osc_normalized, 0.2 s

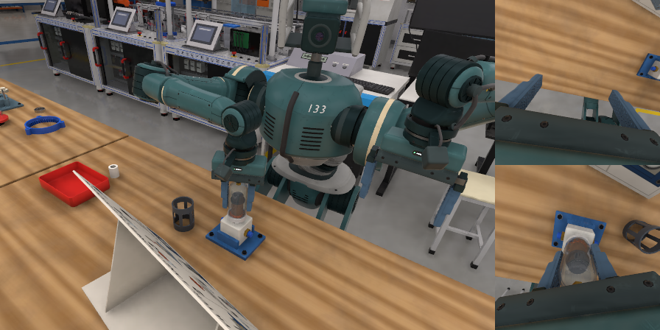R 381 9 112, 0 0 -100, 45 -89 0, 44. L 348 319 244, 0 0 -100, 0 -100 0, 110. Base. Camera 852 327 560, -72 -46 -52, -56 82 6

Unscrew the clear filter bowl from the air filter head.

[0.004, -0.003, 0.000, -0.012, 0.005, 0.608, 0.37, 0.000, 0.000, 0.000, 0.000, 0.000, 0.000, -1.00, 0.000, 0.000, 0.000]
